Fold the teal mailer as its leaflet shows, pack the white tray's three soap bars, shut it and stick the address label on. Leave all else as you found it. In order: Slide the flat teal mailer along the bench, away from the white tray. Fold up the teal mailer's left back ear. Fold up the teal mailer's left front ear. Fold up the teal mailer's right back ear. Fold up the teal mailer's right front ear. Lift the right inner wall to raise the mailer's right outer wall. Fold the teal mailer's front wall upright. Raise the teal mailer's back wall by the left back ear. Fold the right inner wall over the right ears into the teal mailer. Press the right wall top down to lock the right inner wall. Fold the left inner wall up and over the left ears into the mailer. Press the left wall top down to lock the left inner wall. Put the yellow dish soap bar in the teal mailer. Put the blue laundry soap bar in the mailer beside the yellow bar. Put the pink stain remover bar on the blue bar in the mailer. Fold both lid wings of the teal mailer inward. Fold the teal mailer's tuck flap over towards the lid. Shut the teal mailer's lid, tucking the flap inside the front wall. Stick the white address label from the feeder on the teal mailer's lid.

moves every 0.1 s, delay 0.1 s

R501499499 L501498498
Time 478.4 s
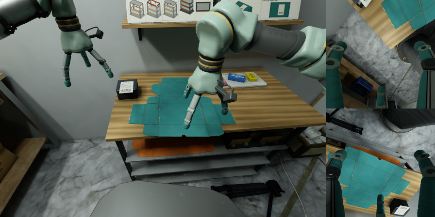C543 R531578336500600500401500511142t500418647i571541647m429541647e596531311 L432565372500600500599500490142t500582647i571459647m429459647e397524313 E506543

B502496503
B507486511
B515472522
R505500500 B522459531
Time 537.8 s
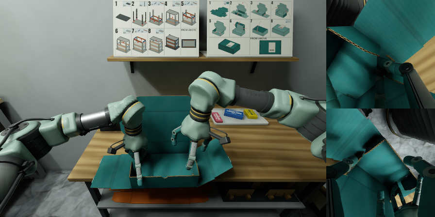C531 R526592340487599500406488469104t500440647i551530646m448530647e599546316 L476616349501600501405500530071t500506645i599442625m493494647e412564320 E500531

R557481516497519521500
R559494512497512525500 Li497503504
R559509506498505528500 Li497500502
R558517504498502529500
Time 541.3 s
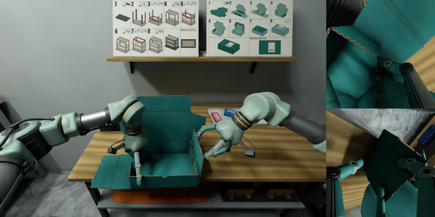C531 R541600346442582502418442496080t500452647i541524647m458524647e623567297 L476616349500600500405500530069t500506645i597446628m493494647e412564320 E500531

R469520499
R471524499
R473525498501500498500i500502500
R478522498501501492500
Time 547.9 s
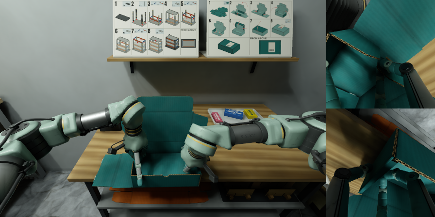C531 R530617346503591541400503501020t500474647i507512640m492511642e597555317 L476616349500600501404500529073t500506645i601441623m493494647e412564320 E500531

R502499499500498504500i503493506m499495505
R504499499500497507500t500511496i500493499m503494498
R506499498499496509500t500521491i485487488m517488487
R506498499500496509500t500527486i477483479m523486479
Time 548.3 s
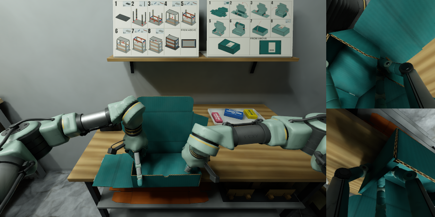C531 R530617346501591541400501500022t500473647i511510646m488508646e600556316 L476616349500600501404500529073t500506645i601441623m493494647e412564320 E500531

Ri482484484m519485483
R503498499t500526486i484484486m520485483
Rt500525487i483484485m520484483
Rt500524488
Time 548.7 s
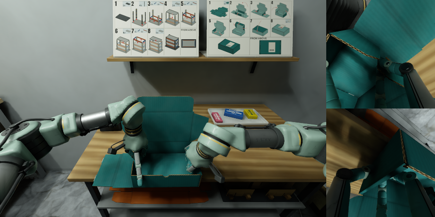C531 R531616346491591541400492495012t500479645i505509641m494508642e606559312 L476616349500600501404500530073t500506645i601441623m493494647e412564319 E500531

Rm520483482
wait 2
R491498499493501498500t500512495i491491493m511491492
R483497499486502496500t500500499i499500500m501500500
R481500498481502493500t500499500i501501500m499501500
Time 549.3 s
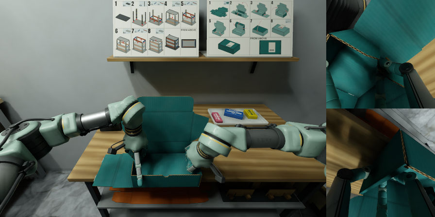C531 R531616346491591540400492496012t500479645i505510641m494509642e606559312 L476616349500600501404500529073t500506645i601441623m493494647e412564320 E500531

R485505498480502490500t500499499i502502500m498502500
R491510497480502488500t500501499i503502500m497502500
R494513496481501488500t500498499i511505502m488506502
R496511496485501490500t500492499i522509504m477509503
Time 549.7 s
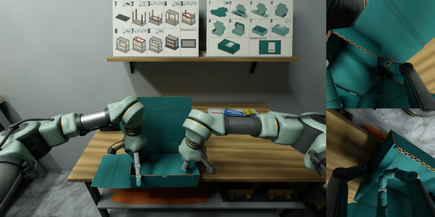C531 R527618345501598519400502500022t500469647i507511642m491510643e594556318 L476616349500600501405500530072t500506645i601443623m492494647e412564319 E500531

R497508497490500493500t500492499i525510504m475510503
R499503498495500496500t500493499i523508503m485505502
R500501499498500498500t500498500i517503501m496500501
R501499499t500503500i509499500
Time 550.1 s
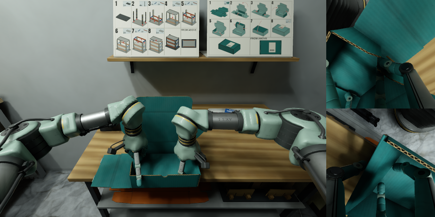C531 R526621344511599504401511499062t500460646i532521646m468520646e587555321 L476616349500600501405500530072t500506645i601442623m492494647e412564319 E500531

Rt500505500i497497500m502497500
Ri493496500
Ri492497500m502497500
Rt500503500m505496499
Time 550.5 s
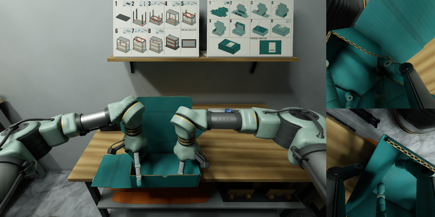C531 R526621344512599504401512499062t500463646i537521646m468520647e586555322 L476616349500600501405500530072t500506645i601442623m492494647e412564319 E500531

Rt500513497i485491495m517490494
R502499500t500522492i475485489m527484487
R504499501500499500500t500526490i473484486m528483484
R505498501t500521491i483490491m517489490
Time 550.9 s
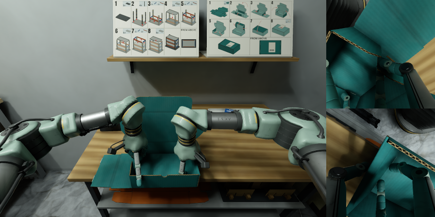C531 R527621344512599504401512500033t500469645i520511642m483511642e587555321 L476616349500600501405500530072t500506645i601443623m492494647e412564319 E500531

R506497501t500526489i487490493m514489492
R506497500t500526489i490491495m510489494
R506497499500500501500t500526489i490490495m510488494
R505498499500500502500t500526488i489489493m512487493
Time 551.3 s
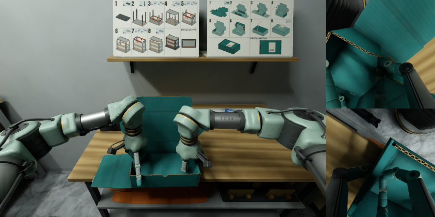C531 R529621345511599504401511499015t500475645i507509638m496509637e589554321 L476616349500600501405500530072t500506645i601442623m492494647e412564319 E500531

R505498499500500504500t500527487i487488492m513486491
R504498499500499504500t500527487i486487491m514485490
R503498499500499504500
hold
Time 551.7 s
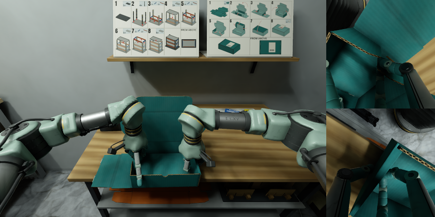C531 R530620344507600504400507498011t500479646i507508640m496508639e592555319 L476616349500600501405500530072t500506645i601441623m492494647e412564319 E500531

Rt500525486i484488488m516486487
Rt500524486
R499498499t500523487
hold
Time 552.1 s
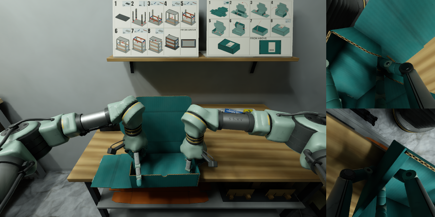C531 R530621344505600504400505498004t500484645i507504640m497504639e593556319 L476616349500600501405500530072t500506645i601442623m492494647e412564319 E500531

Rm517488487
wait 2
Ri483490488 Lt500507499i501499499m494497500
Li500498499
Lt500508499m493496501
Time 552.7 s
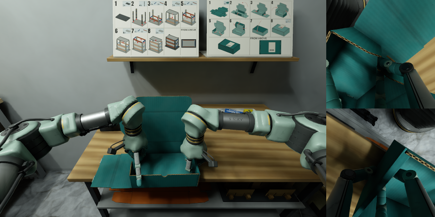C531 R531620344505600504400505498004t500484645i507504640m497504640e594556319 L476616349500600501405500530074t500508645i601442623m492494647e412564319 E500531

Lt500508498i498498501m491494502
Lt500511501m490494503
Lt500514502m490494502
Lt500516503i498500503m490494502
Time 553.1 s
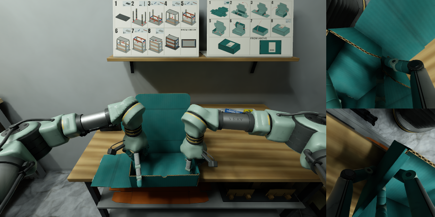C531 R531620344505600504400505498004t500484645i507504640m497504640e594556318 L476617349500600501405500530090t500519643i602440621m482488649e412564319 E500531

Lt500512502i498501503m491494501
Li498503503m491495500
Li498504504m491495500
Lm491495500
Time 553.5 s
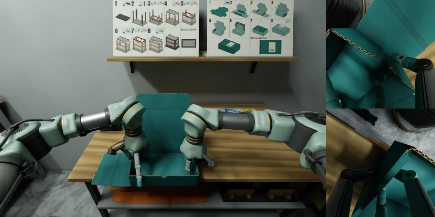C531 R530620344505600504400505498004t500484645i507505640m497504640e594556319 L476617349500600501405500530107t500534646i600441623m472482651e412564319 E500531

Li497503503m490495499
Li498500502m491495499
R500499499501500500500 L500497499i495500503m489493498
R500499498504500502500 L501483498i494499504m491495499
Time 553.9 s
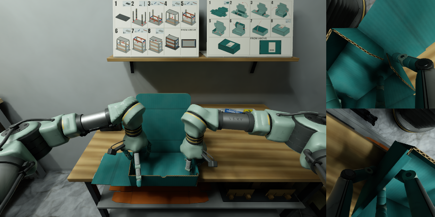C531 R530620344505600504400505498004t500485645i507505640m497504640e593556319 L476617349500600501405500530116t500536646i600444625m459475650e412564319 E500531

R500499498508500503500 L502467496t500499499i494499504
R501499497511500504500 L507455494i496498502
R501500497512499504500 L514454493500501499500t500501500i501500500m498499499
R501500497512499505500 L526466495501503497500t500502500i503501498m498500498
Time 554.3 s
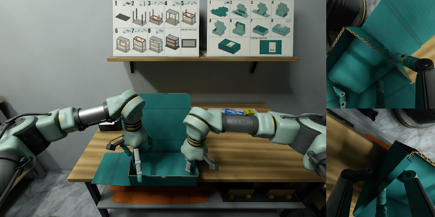C531 R530620344503600509400503498004t500485645i507505640m497505640e596557317 L476611348500600502405500530120t500535646i595443628m451470649e412559319 E500531

R501500497511499505500 L537481499501505495500m498500498
L545495502501507493500
R500500499504500502500 L548502503501508492500t500501500
L548504503502509491500i502500499
